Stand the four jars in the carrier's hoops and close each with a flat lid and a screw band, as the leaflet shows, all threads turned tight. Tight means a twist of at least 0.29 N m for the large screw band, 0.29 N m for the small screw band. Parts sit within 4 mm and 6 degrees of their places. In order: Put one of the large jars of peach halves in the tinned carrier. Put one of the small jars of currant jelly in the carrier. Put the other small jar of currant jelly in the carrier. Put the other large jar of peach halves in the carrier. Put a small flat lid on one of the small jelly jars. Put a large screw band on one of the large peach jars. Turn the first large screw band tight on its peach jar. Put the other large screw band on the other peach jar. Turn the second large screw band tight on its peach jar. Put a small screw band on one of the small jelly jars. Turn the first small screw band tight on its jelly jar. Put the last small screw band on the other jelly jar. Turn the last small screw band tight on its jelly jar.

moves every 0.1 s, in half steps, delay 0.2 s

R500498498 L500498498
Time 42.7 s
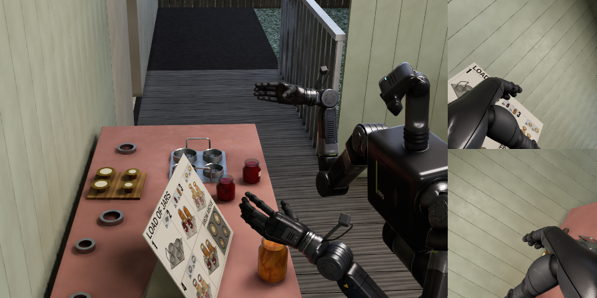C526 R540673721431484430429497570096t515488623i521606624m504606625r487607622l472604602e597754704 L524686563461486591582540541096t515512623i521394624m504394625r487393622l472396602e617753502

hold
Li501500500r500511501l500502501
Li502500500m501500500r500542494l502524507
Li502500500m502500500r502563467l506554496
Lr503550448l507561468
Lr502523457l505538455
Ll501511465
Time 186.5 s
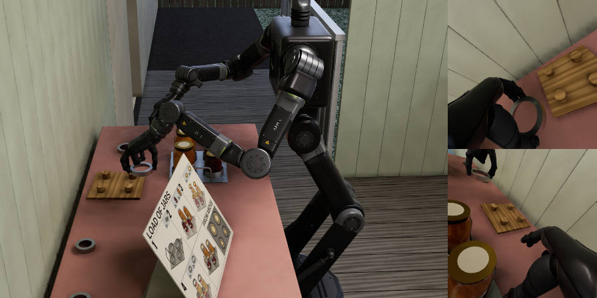C526 R447723757503595469420483442094t515492624i523601626m506601625r490541566l479539560e518692842 L434718670499600499599501513065t516494624i524415625m506414625r490457556l478458551e524703645

R518500511473506470500 L554454588500508498500
R518504509472506472500 L550458593500506500500
R516508508472506474500 L548464595
R517512506472506474500 L546470596500500498500
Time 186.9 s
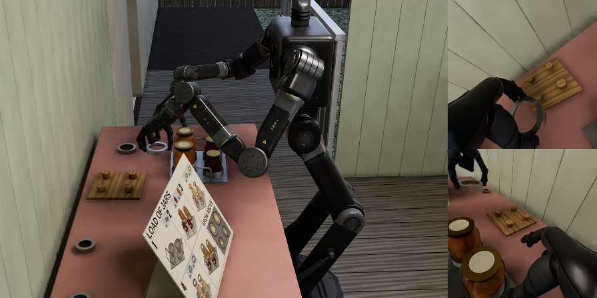C526 R452722758522583449415491449094t515492624i523601626m506601625r490541566l479539560e522691845 L447707690499600500600501505065t516494624i524415625m506414625r490457556l478458551e521705652

R518516503470506474500 L545476600500498498500
R517520498467508475500 L537482596500496498500e466492551
R517522498469508478500 L532490585500494500500e462480529
R518524494470506480500 L524494574500492500500e455470515
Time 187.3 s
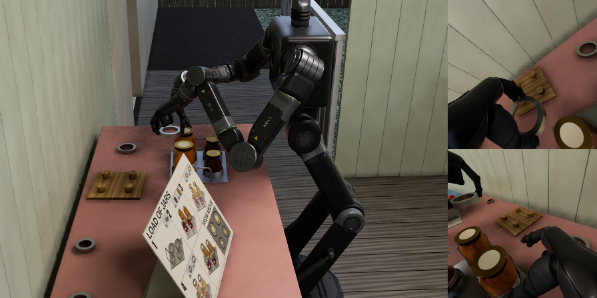C526 R456725759533564431411496455094t515492624i523601626m506601625r490541566l479539560e527695844 L455702710500600500600500506065t516494624i524415625m506414625r490457556l478458551e515705664

R517524492471506482500 L521498569e437446494
R513520491477504486500 L521500580502492499500e415414484
R508514494484502490500 L523506586502488499500e406396503
R505506495 L521512588500486498500e421408534
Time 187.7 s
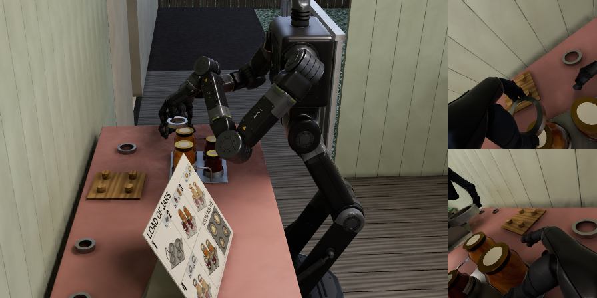C526 R459729757536546419409499458094t515492624i523601626m506601625r490541566l479539560e532700841 L460702724499600499600501510065t516494624i524415625m506414625r490457556l478458551e507699665

L516514583500486498500e445432554
R502498499500500500500 L514512568502488499500e465456555
L510508548502492500500e481474543
L506504524502496500500e492488525
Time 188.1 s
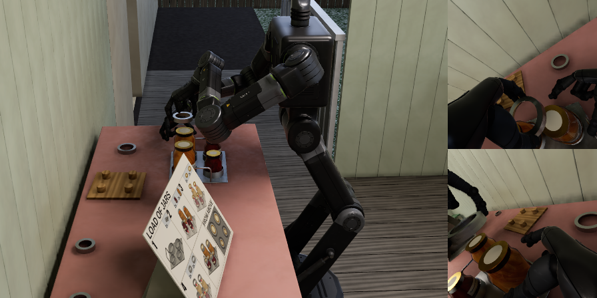C526 R459730757537541417409500459094t515492624i523601626m506601625r490541566l479539560e533702839 L463705743500600499598500521065t516494624i524415625m506414625r490457556l478458551e490680673

hold
hold
hold
hold
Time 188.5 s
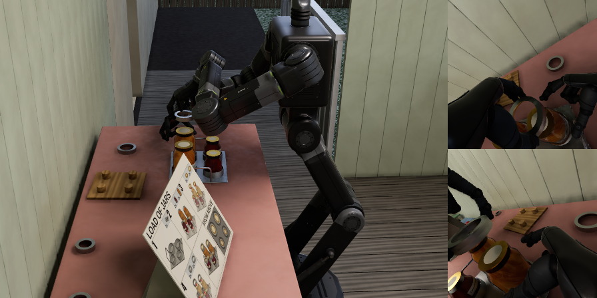C526 R459730757538541417409500459094t515492624i523601626m506601625r490541566l479539560e533703839 L464706747500600500597500523065t516494624i524415625m506414625r490457556l478458551e489678676

R512504495 L508508510t503462493e496492509
R519510488 L513518522e492486516
R523512483 L512534518e493486513
R520510480 L507546506500500500500e496490499
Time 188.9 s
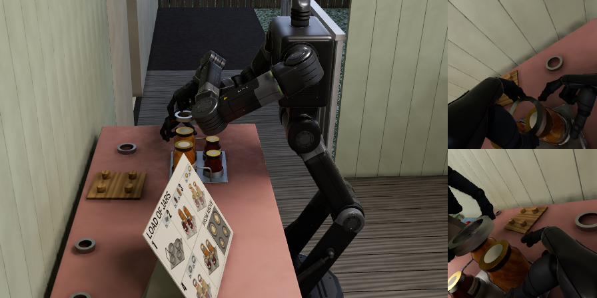C526 R460731756538541417409500459094t515492624i523601626m506601625r490541566l479539560e534703839 L464707748500600500597500523065t516494624i524415625m506414625r490457556l478458551e489678676

R516506479 L501548496t503464495i498519498m500517497e502502492
R511504480 L501542496t502466495e505510495
R507500487 L502530499
L502520499t502467495i498518498m500516497
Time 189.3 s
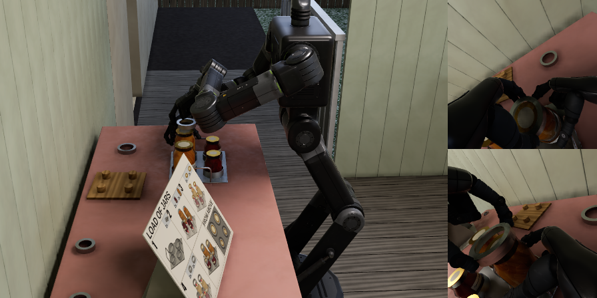C526 R464733752538541417409500459094t515492624i523602626m506601625r490541566l479539560e536704838 L465716750500600500597500523065t516495624i524415625m507414625r490457556l478458551e488676677

Ri501499500 Lt502464494i498519498m500517497
R502498499500500500500i501498500 Lt502462494
hold
Ri501498500 Lt502463494
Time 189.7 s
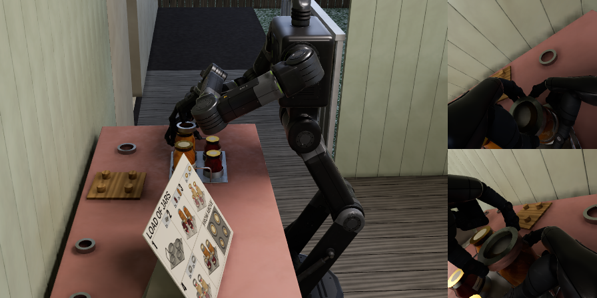C526 R465734752537541417409500459094t515492624i523602625m506601625r490541566l479539560e536704837 L465719750499600500597501523065t516495624i524415625m506415625r490457556l478458551e488677677

hold
R500498498t500506500m500494500
Rt500512500i500498501m500489500
Rt500512500m499500500
Rt500511500m500502500
Rt500506501i500493501m500494500r500500499l500500499
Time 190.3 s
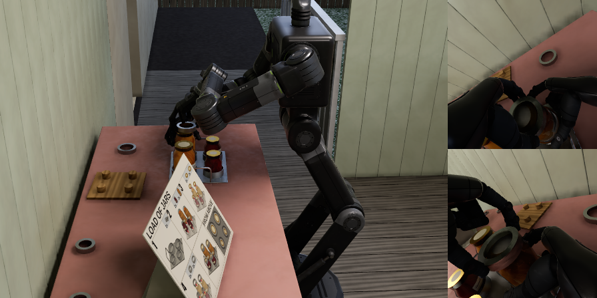C526 R464733752537541417409500459087t515499625i524602625m506599625r490541566l479539560e536704837 L465719750499600500597501523065t516495624i524415625m506415625r490457556l478458551e488677677

Rt501519500i499486502m500485500r500500497l500500498
Rt502533496i499478503m500478499l501500497
Rt503535493i499477502m500478498r500500497
Rt503538490i499474500m500474496r500500497l501501497
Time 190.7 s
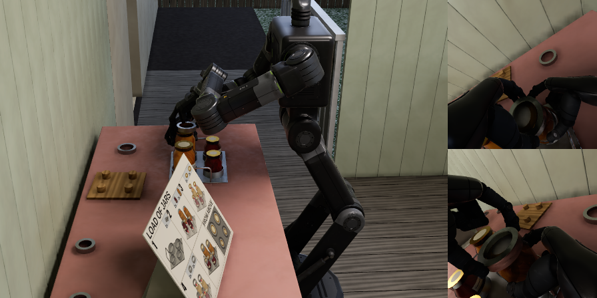C526 R464733752537541417409500459071t515512625i524599626m506597625r490541565l479539558e536704837 L465719750499600500597501523065t516495624i524415625m506415625r490457556l478458551e488677677

Ri499473500r500500497 L503510497
Rr500500497l500500498 L503510497499506498500
Rm499475497r500500497l500500498 L503510497499518498500
Rt502534492i499476500m499477498l500500498 L503510497500534498500
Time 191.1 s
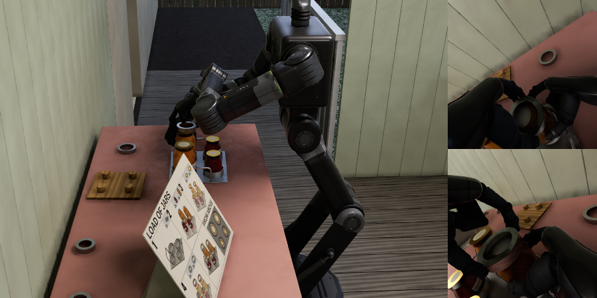C526 R464734752537541417409500460069t515512625i524597625m506596625r490540561l479540555e536704837 L465719750499600500597501523065t516495624i524415625m506415625r490457556l478458551e488677677

Rt502529494i499480500m500480498r500501497l500501498 L501510496501552496500
Rt501524496i499483501m500484499l500501498 L501510494499572496500e497474431
Rt501520497i499485501m500486499 L501510496499590498500t500463494m500515498e500464419
Rt501517498i499487501m500487499r500501499l500501499 L503510497500598498500e503458416
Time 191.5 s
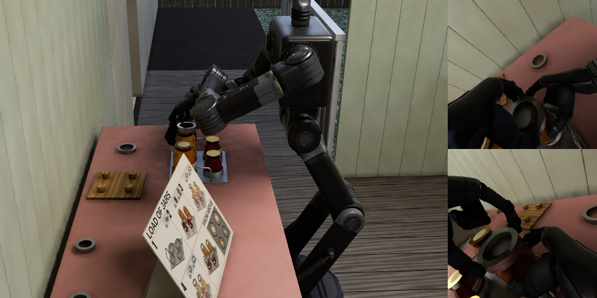C526 R464733752537541417409500460070t515511625i524597625m506595625r490541558l479540553e536704837 L465719750499600500600501501065t517495624i523415625m506416624r490457556l478458551e488675671

Rt501516498 L503510497501602496500
Rt501520498i500486502r500501499 L503508497501600496500
Rt502527496i500484501m500484499r499501499 L502506499500598498500
Rt502533494i499480501m500481499 L500506498500592498500e487436484
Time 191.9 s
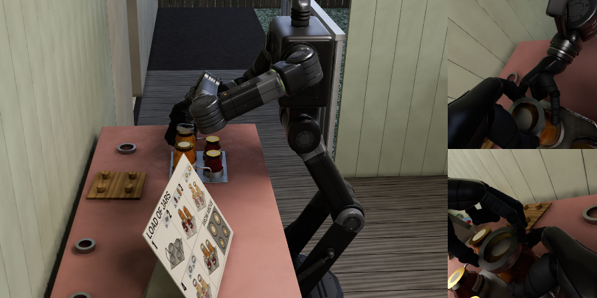C526 R464733752537541417408500460071t515510625i523597625m506595625r490542557l478541551e536704838 L466719750500600500574500433065t516496624i523416625m506416625r490457556l478458551e488664653

Rt503536492i499478501m500479498 L498506500500584498500t498462494i500516498
L496504499502574500500
L498504501502572500500t496462495m501513499
Rt502533493i499479501m500480498 L498504501500576498500
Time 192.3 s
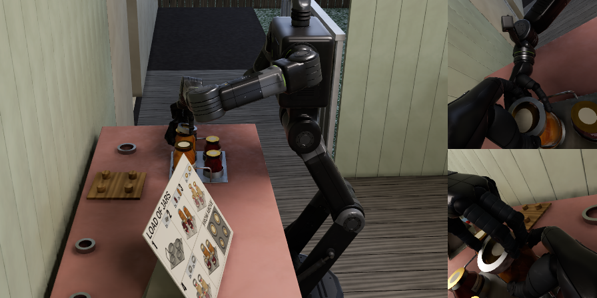C526 R464733752536541416408500460070t515510625i523596625m506595625r489542556l478541551e537704838 L466720749500600499528499404065t518497624i523417625m506417624r490457556l478458551e486655651

Rt502528495i499481501m500482499 L500504502500574498500t495464495i498515499m500512499e497540536
Rt502525496i500483501m500484499 L501504504502550499500
Rt502522497i500485501m500486499
Rt501520498i500486502m500487500
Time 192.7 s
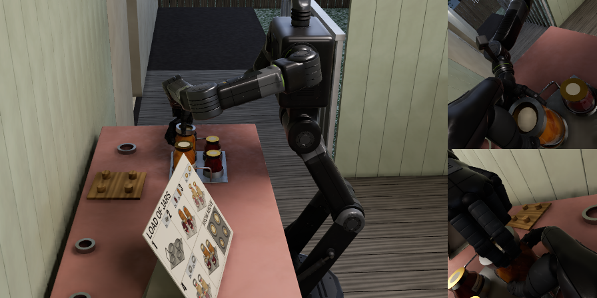C526 R464733752536541416408500460070t515511625i523597625m506595625r489542556l478541551e537704838 L465720749500600499479499402065t516497624i524417625m507417626r490457556l478458551e485657655

Rt501519498i500487501m500488500 Lt497462495m500512497
Rt501521498m500487500
Rt502527496i499484501m500484499 Lt498480500i500507500m500506499
Rt502533494i499481501m500481498 L503504505t500501500i500501500m500500501
Rt502535493i499479501m500480498 L503504505502500500500i500499500m500499500
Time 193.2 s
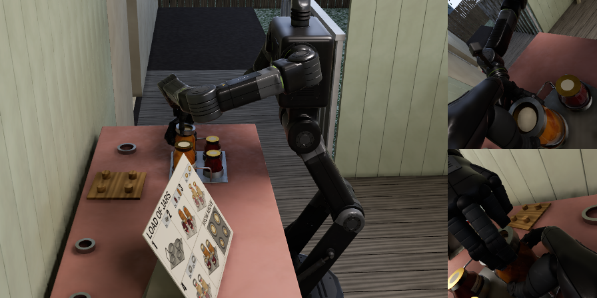C526 R464733752536541416408500460070t515510625i524596625m506594625r489542556l478541551e537704838 L465720749500600499471499404065t517497624i524417625m507417625r490457556l478458551e485659657

Rt502535493 L503502503502496500500t499500500i500498500m500498500
L504500501502490500500t499500500i500497500m500497500
L504498501502482500500t499500500i500496500m500496500
Rt502530495i499481501m500482499 L504496501502466500500t499505500i500490500m500490500r500502503l500501503
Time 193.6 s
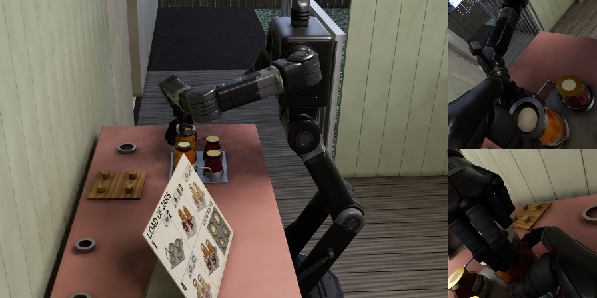C526 R464733752537541416408500460070t515510625i524596625m506594625r489542556l478541551e537704838 L465720749500600499473499404071t517502624i524416625m507416626r490457556l478458551e485659657

Rt502528495i499482501m500483499 L504496501502448500500t499504500i500490500m500491499r500501503
Rt502526496i499483501m500484499 L504498499500436500500t499502501r500502506l501502506
Ri499484501 L504496499500432500500t499498501i500498500l500501503e504492483
Rt502525496m499485499 L502496499500428500500t499496500l500500503
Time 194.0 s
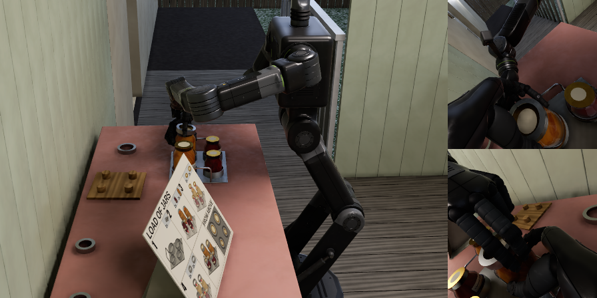C526 R464733752537541417409500459070t515510625i524596625m506595625r489542556l478541551e537704838 L465721750500600500501500400085t516506624i524406626m507406625r490458559l478459553e485657653

Ri499485501 L502498499500422500500t500496500r500500502l500500502
L502498500502416500500r500500502
Ri499484501 L502496500501410502500t500499500r500500502
Rt502526496m500484499 L502496500500406502500r500500502l501500501
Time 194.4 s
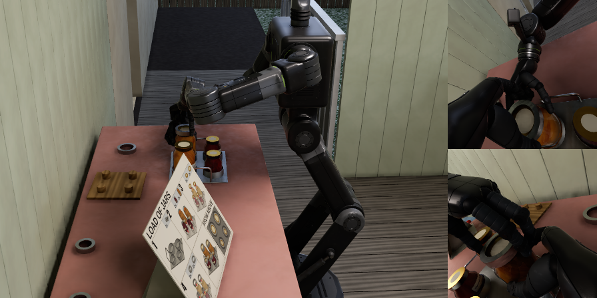C526 R464733752537541417409500459070t515510625i524596625m506595625r489542556l478541551e536704838 L465721749501600499551499414082t515502624i524405626m507405625r490459563l478460558e487658651

L500496500500402500500
L500496500500400500500e497542578
L502498500498400501500r500501501l500501501
L502498499498404501500
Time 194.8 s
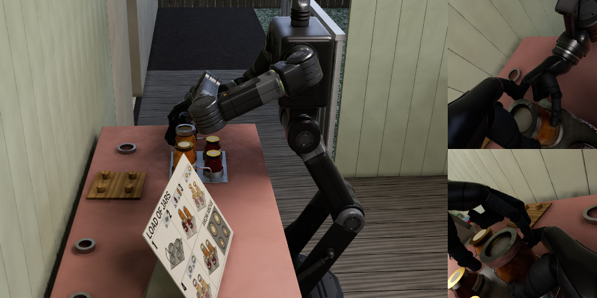C526 R464733752537541417409500459070t515510625i523596625m506595625r489542556l478541551e536704838 L465720750501600501593500464082t515502625i524405626m507405625r490459565l479460559e487669659

L504498499498426500500e504528571
L505498497498464500500
hold
hold
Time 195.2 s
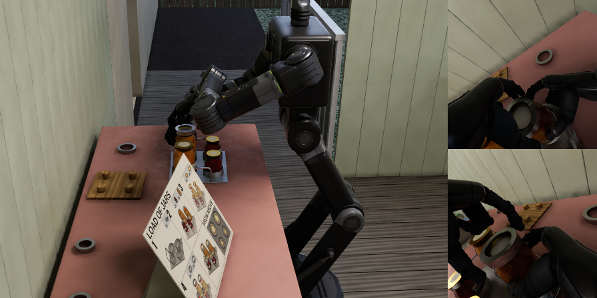C526 R464733752537541417409500459070t515510625i524596625m506595625r489542556l478541551e536704837 L465720750500600501598500521082t515502625i524405626m507405625r490460566l478461560e488676675

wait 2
Lm500501501
Lt500494500i500505500m500507501
L502498499500502500500t500489500i500511500m500512500
Lt500489500i500511500m500499500
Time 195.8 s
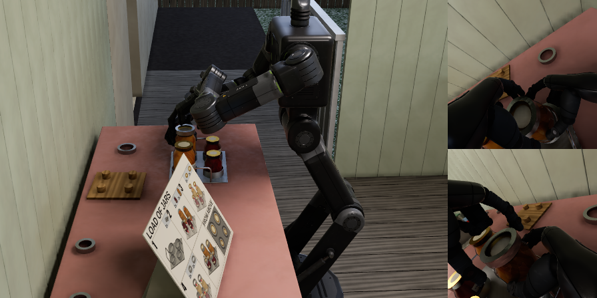C526 R464733752537541417409500459070t515510625i524596625m506595625r489542556l478541551e536704837 L465720750500600500597500522082t515502625i524405626m507405625r490460566l478461560e488676676

L502498499500504500500t500499500i500499500m500501500
Lt500489500i499503500m500507499r500499498l501499498
L504498499500504500500t502473497i499512500m499517498r500500497
Lt503461492i498520499m499522496r500500497l501500497
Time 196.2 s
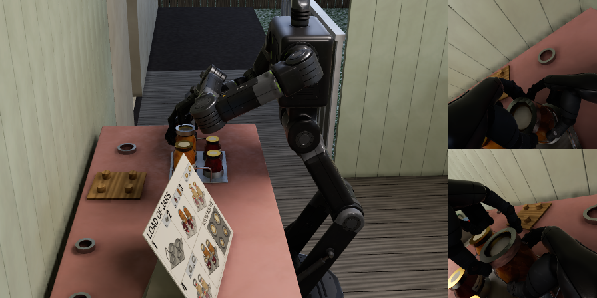C526 R464733752537541417409500459070t515510625i524596625m506595625r489542556l478541551e537704837 L465720750500600500598500521068t515492625i524412626m507407626r490460566l478461560e488676676

L502498499500504500500r500500497l500500497
L503498497500512500500t502460489i498524497m500527495r500500497
L503498497500526500500r500500497l501500498
L503498497500544500500i499523497r500500497l501499498
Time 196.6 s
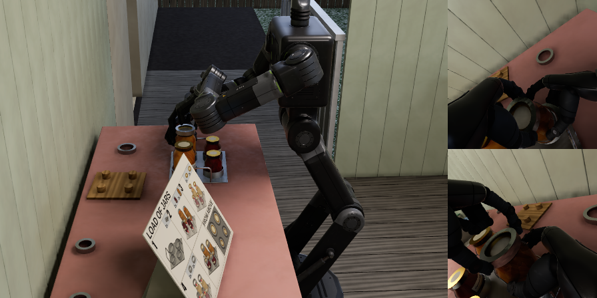C526 R464733752537541417409500459070t515510625i524596625m506595625r489542556l478541551e537704837 L465720750500600500598500519062t516488625i523413626m506409625r490460563l479461556e488676675

L502498499500560500500t501463491i499520498m500524496l500499498e496474443
L502498499502578500500t500467493i499517499m500521497r500499497l500500498
L502498499502590500500t500472495i499513499m500517498l500500498e501460424
L500500498502596500500t500477496i499509499m500514498l500499498
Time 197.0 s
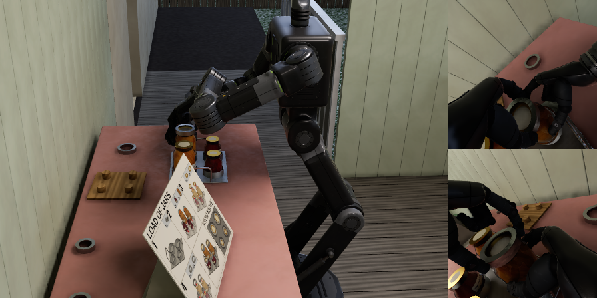C526 R464733752537541417409500459070t515510625i524596625m506595625r489542556l478541551e536704837 L465720750500600499600500490061t516489625i524415626m506411625r490460559l479460554e487673668

L498500500502598500500t500479497i499506499m500511498r499499499
L498500500502596500500t499480498i499504500m501509499e496444458
L498500500502594500500r500499499e489432479
L496498501502584500500t499475497i500505500r500498499
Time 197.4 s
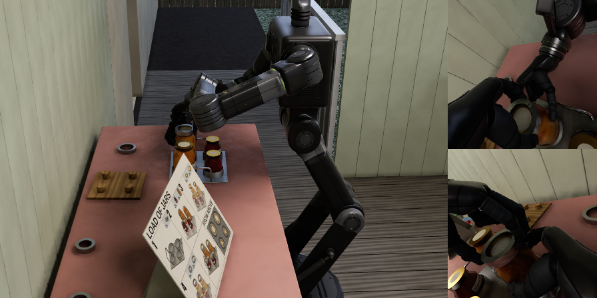C526 R464733752537541417408500460070t515510625i523597625m506595625r489542556l478541551e536704838 L466720749501600499573499431062t516493624i524418625m506413625r490459557l478459551e487664654

L493498502502574500500t499468496i499507500m500510499l500499500
L495500503502570500500t499464494i499509499m500512498
L495500503502572500500t498464494
L497500505504574501500t496467495
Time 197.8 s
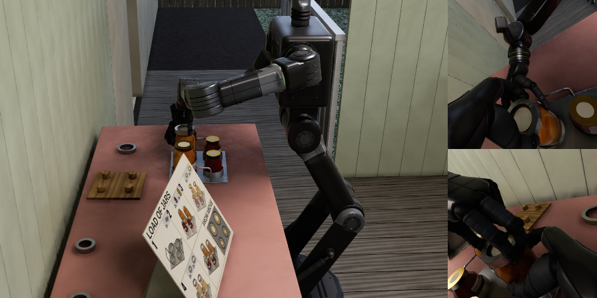C526 R464733752536541416408500460070t515510625i523597625m506595625r489542556l478541551e536704838 L466720749500600498515498401062t518494624i524418626m507414625r490457556l478458551e485652653

L496500507504560499500t495468495
L498500508504532499500t494469495i499508499m500511498
Lt494470496i499507500m500510499
Lt493471497i499506500m500509499
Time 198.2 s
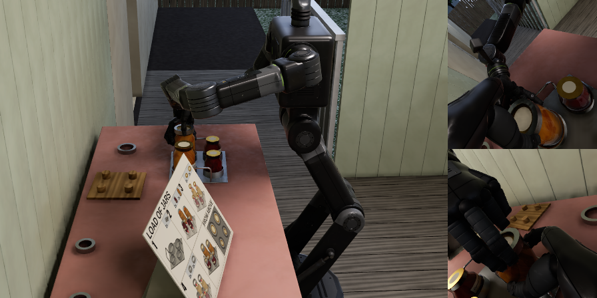C526 R464733752536541416408500460070t515510625i523597625m506595625r489542556l478541551e536704838 L466720748500600498474499403062t519494624i524418625m507414625r490457556l478458551e484656657

Lt493472497
Lt494479498i499504500m500507499
Lt498493500i500501500m500502500
L500502506504498501500t501500500i500499500m500499500
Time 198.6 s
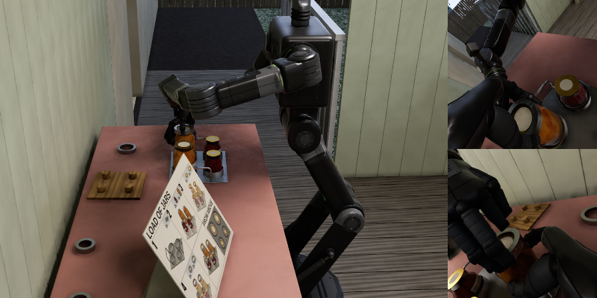C526 R463733752536541416408500460070t515510625i523597625m506595625r489542556l478541551e536704838 L466720749500600499470499405063t518494624i524418626m507414626r490457556l478458551e484657657

L500502506504496501500t500501500i500498500m500498500
L501502504502494499500t498499500i500497500m500497500
Rt501528496i500483502 L503498503502486499500t497498500i500497500m500497500
Ri500482501m500483498 L503498503500474498500t496500500i500493500m500494500r500501501l500501501
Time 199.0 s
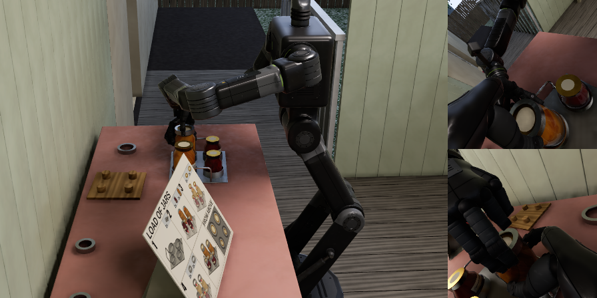C526 R464733752537541416408500460070t515510625i524596625m506595625r489542556l478541551e537704838 L465721749499600500472499404070t522500624i525417626m507413626r490457556l478458551e484657657

Rt502529495 L503498503500456500500t494503500i499489500m499491500r500500503l500500503
Rt502530495 L505500503500440500500t494503501m499494500r500502506l500501504
Rt502531495i499482501m499483499 L506498501500432500500t495501501r500501503l501502506e505490479
L506498500502432500500t497498501r500503504l501503504
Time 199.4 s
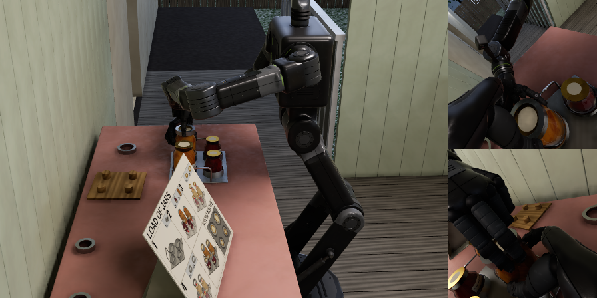C526 R464733752537541417409500460070t515510625i524596625m507594625r489542556l478541551e537704838 L465721749500600499489499401079t518503624i525409626m507407626r490457557l478458552e485655655

L504498499502430500500r500502504l500500502
L504498499500422500500t500497500l500500502
L502496500500414500500t501497500
L500496502500408502500t502498500r500499501
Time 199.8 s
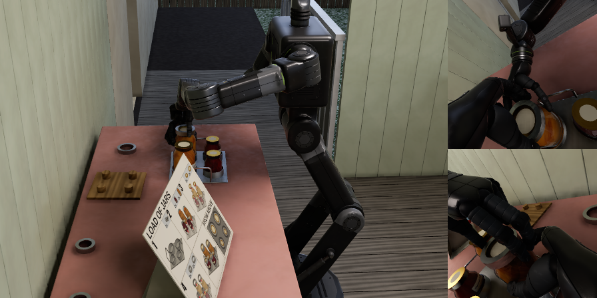C526 R464733752537541417409500459070t515510625i524596625m506594625r489542556l478541551e537704838 L465721749500600500536500407084t512504625i524404626m506404626r490460563l478461558e486655651

L500498500500404502500t502500500r500499501
L502498500500400500500e495546567
L502498499500400500500
L502498499498402501500
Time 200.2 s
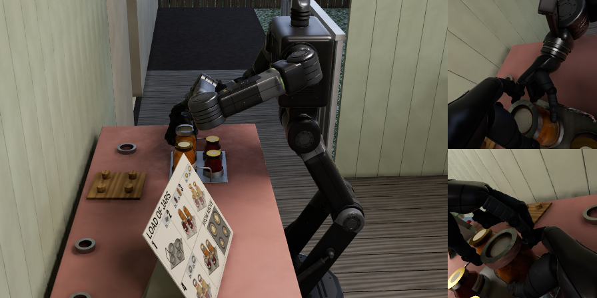C526 R464733752537541417409500459070t515510625i524596625m506594625r489542556l478541551e536704838 L465721750500600500589500454082t514501625i524404626m506404626r490460565l478460559e487668660

L502498499498408501500e502534587
L504498499498440500500
L503498497498476500500
hold
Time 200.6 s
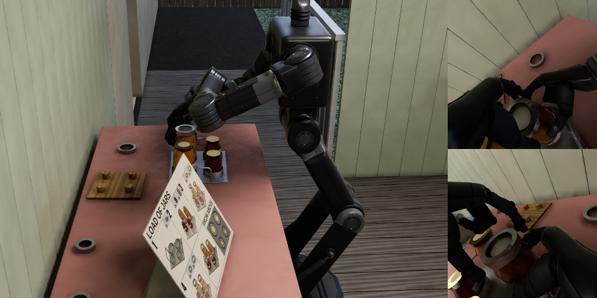C526 R464733752537541417409500459070t515510625i524596625m506595625r489542556l478541551e536704838 L465720750500600501599500512082t514501625i524404626m506404626r490460566l478460559e487674673

Rt503530495 L503498497
hold
hold
Lt501499500i500501500m500502500
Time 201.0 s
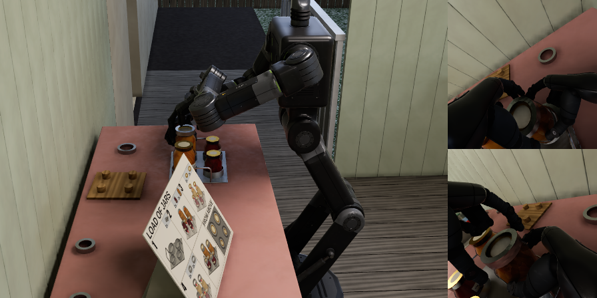C526 R464733752537541417409500459070t515510625i524596625m506595625r489542556l478541551e536704838 L465720750500600500597500523082t514501625i524404626m506404626r490460566l478460559e487675676

L502498499500502500500t501493500i500507500m500508500
L502498499500504500500t500490500i500510500m500511500
Lt500490500i500510500m500499500
L504498499500504500500t500499500i500499500m500501500
